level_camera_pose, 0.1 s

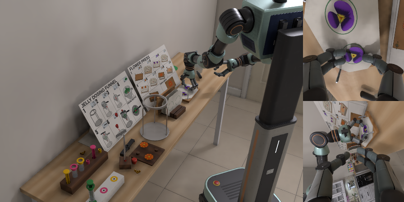R 444 1081 1975, -92 25 -31, 27 96 -3, 16, tips 0 -17 146, 12 16 146, -12 16 147. L 261 1202 1952, 0 100 0, -67 0 74, 35, tips 0 28 130, 12 -24 131, -12 -25 131. Base. Camera 1229, 0 56 83, 100 -1 0
R611770744408525469527596497016t500500500i500500500m500500500 L565801738500600500433500574035t500500500i500500500m500500500 B500500500

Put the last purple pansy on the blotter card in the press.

L566801738500600500433500574033t500499499m500502500
